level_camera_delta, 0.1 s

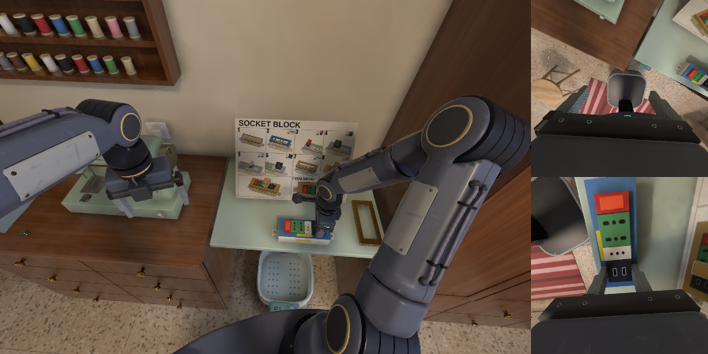R 178 704 384, 0 100 0, 8 0 100, 43. L -240 453 302, 0 100 0, 96 0 28, 110. Base. Camera 1548, 0 76 65, 100 -1 0

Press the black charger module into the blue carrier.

R499500499500500500510 L500500500500500500500 B500500500
